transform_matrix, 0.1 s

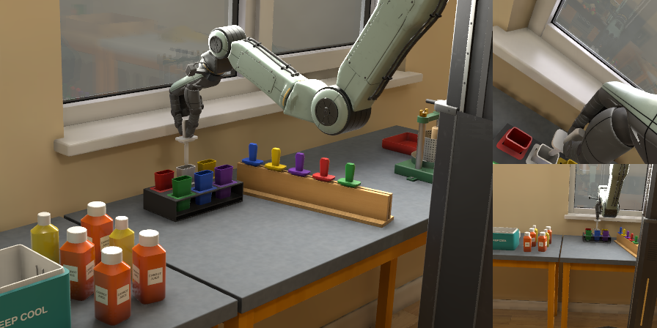R 262 -628 193, 0 -1 -100, 18 -98 1, 0, tips 20 42 148, 22 68 150, 8 54 76, -13 52 68. Base. Camera 1183 1103 702, -51 -81 -29, -85 53 3
matrix: 0.984 0.180 0.000 0.262 0.180 -0.984 -0.007 -0.628 -0.002 0.007 -1.000 0.193; gripper: 0.000; thumb: 0.020 0.042 0.148; index: 0.022 0.068 0.150; middle: 0.008 0.054 0.076; ring: -0.013 0.052 0.068
base: 0.000 0.000 0.000

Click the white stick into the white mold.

matrix: 0.984 0.180 0.003 0.262 0.180 -0.983 -0.031 -0.627 -0.003 0.031 -1.000 0.170; thumb: 0.022 0.054 0.144; index: 0.024 0.056 0.146
